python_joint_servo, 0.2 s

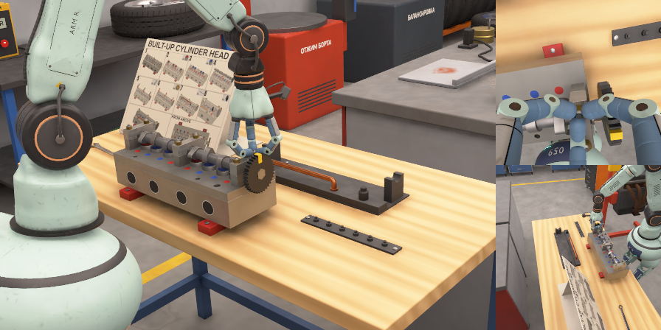R joints 34 8 124 8 41 104, 301 -207 149, 1 0 -100, -80 -60 0, 7, tips 0 -11 132, 10 7 132, -10 5 132. Torso joints 244. Base. Camera -793 -885 655, 78 50 -38, 51 -86 -6
arm.servo_j([0.587, 0.134, 2.160, 0.139, 0.709, 1.811])
arm.gripper.move(0.007)
arm.move_thumb(0.000, -0.011, 0.132)
arm.move_index(0.010, 0.007, 0.132)
arm.move_middle(-0.010, 0.005, 0.132)
torso.move(0.244)
base.move(0.000, 0.000, 0.000)

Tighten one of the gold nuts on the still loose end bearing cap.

arm.servo_j([0.589, 0.132, 2.163, 0.139, 0.708, 1.910])
arm.gripper.move(0.017)
arm.move_thumb(0.000, 0.010, 0.113)
arm.move_index(-0.016, -0.011, 0.101)
arm.move_middle(0.017, -0.009, 0.101)
